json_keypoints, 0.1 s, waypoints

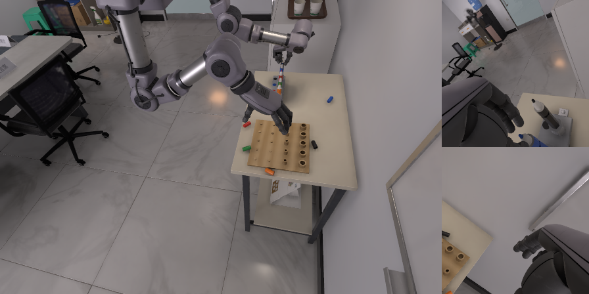R 379 -281 357, 0 0 -100, 100 0 0, 96, tips 15 -12 123, 26 105 124, 5 106 125, -16 106 122, -40 102 103. L 404 363 158, 0 0 -100, 75 -66 0, 20, tips 15 -29 124, 22 -64 125, 5 -64 125, -11 -40 66, -27 -37 59. Base. Camera 414 -779 849, -22 60 -77, 97 23 -10
{"right": {"points": [379.5, -280.2, 477.0, 321.4, -280.6, 357.0, 437.4, -280.7, 356.9], "thumb": [15.0, -12.1, 123.1], "index": [25.9, 105.4, 124.4], "middle": [5.0, 106.3, 125.3], "ring": [-16.1, 106.2, 121.7], "little": [-39.7, 102.0, 103.2]}, "left": {"points": [403.0, 362.5, 277.7, 418.4, 349.5, 157.7, 388.7, 375.7, 157.6], "thumb": [15.1, -29.3, 123.9], "index": [22.0, -63.8, 125.3], "middle": [5.0, -64.1, 124.9], "ring": [-11.3, -40.1, 66.1], "little": [-27.0, -37.5, 59.2]}, "base": [0.0, 0.0, 0.000]}

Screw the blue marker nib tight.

{"right": {"points": [380.0, -280.5, 476.7, 321.7, -279.9, 356.9, 437.7, -280.6, 356.6]}, "left": {"points": [402.9, 364.1, 263.4, 422.3, 358.4, 143.4, 384.4, 370.6, 143.3], "thumb": [14.3, -28.5, 123.8], "index": [22.1, -63.7, 125.4], "middle": [5.0, -64.5, 125.0], "ring": [-11.5, -40.3, 64.9], "little": [-27.4, -37.7, 58.9]}}
